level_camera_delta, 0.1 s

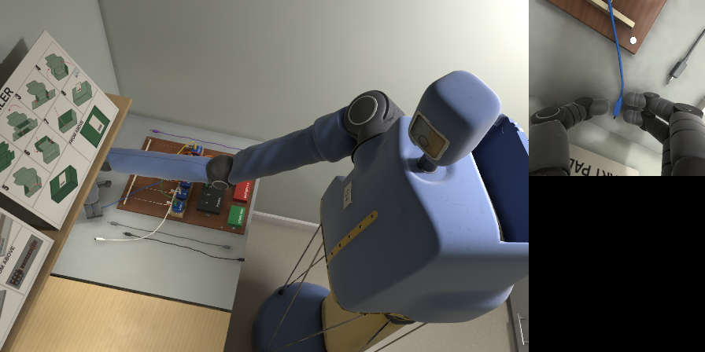R -491 1546 816, 0 100 0, 28 0 -96, 20, tips 0 -22 159, 15 20 160, -15 21 160. Base. Camera 1557, 10 83 55, 99 -12 0

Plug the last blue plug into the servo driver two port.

R499505500500500500499t500500500i500501499m500500500 B500500500
